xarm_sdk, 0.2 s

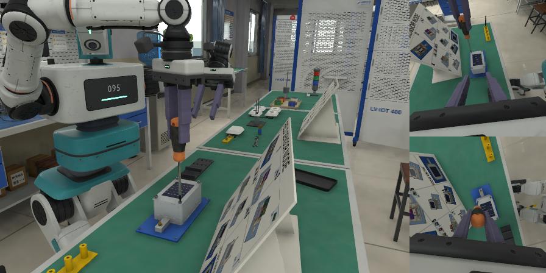R 531 -123 234, 0 0 -100, -97 24 0, 33. L 430 107 229, 20 -68 -71, -96 -29 0, 46. Base. Camera 959 -607 427, -57 77 -29, 81 59 1
right.set_servo_cartesian([531.4, -123.4, 234.4, -179.9, 0.1, -103.8])
right.set_gripper_position(216)
left.set_servo_cartesian([430.4, 107.3, 228.7, -179.8, -44.9, -73.5])
left.set_gripper_position(308)
base.move(0.0, 0.0, 0.0)

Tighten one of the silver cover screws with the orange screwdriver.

right.set_servo_cartesian([531.7, -123.4, 234.2, -179.9, 0.1, -74.7])
right.set_gripper_position(3)
left.set_servo_cartesian([430.3, 107.5, 228.4, -179.8, -44.9, -73.5])
base.move(0.0, 0.1, 0.0)
